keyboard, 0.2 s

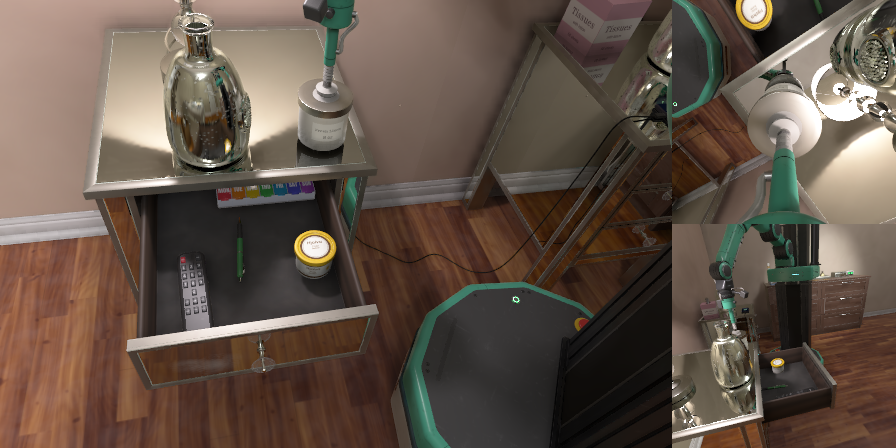R 33 474 674, 0 100 0, -97 0 25, 0. Camera 696, 8 76 65, 99 -10 0

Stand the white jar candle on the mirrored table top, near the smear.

> f4
